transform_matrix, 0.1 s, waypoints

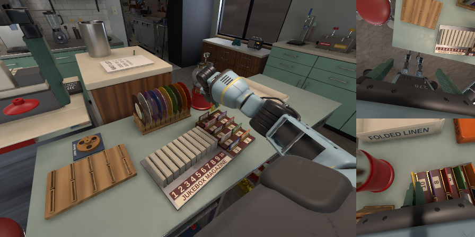R 613 -572 119, 6 -48 -87, -99 -14 1, 3. L 362 48 465, 0 0 -100, 0 -100 0, 110. Base. Head -32 38. Camera 150 -46 555, 67 -42 -62, -53 -85 0
right matrix: 0.126 -0.990 0.060 0.613 -0.865 -0.140 -0.482 -0.572 0.486 0.009 -0.874 0.119; gripper: 0.003
left matrix: 1.000 0.000 0.002 0.362 0.000 -1.000 0.000 0.048 0.002 0.000 -1.000 0.465; gripper: 0.110
base: 0.000 0.000 0.000
head: -0.560 0.667

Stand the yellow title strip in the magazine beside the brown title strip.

right matrix: 0.127 -0.990 0.063 0.613 -0.865 -0.142 -0.481 -0.572 0.485 0.007 -0.875 0.109; gripper: 0.000
left matrix: 1.000 0.001 0.000 0.363 0.001 -1.000 0.000 0.048 0.000 0.000 -1.000 0.465
base: -0.001 0.000 0.000
head: -0.551 0.664
